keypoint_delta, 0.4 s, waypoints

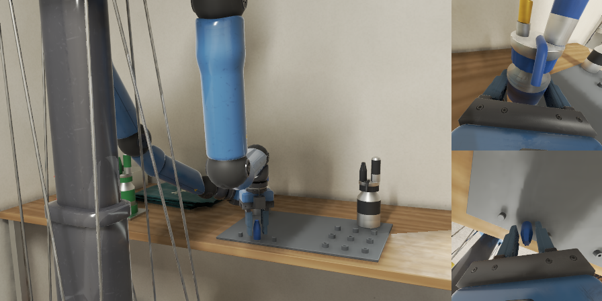R 80 463 1335, 0 100 0, 98 0 18, 36. L 112 423 1596, 84 26 47, 48 0 -88, 71. Base. Camera 1338, 0 16 99, 100 3 0

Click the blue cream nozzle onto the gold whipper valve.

R500505500525499505476499496 L501500500494501510504501491 B500500500
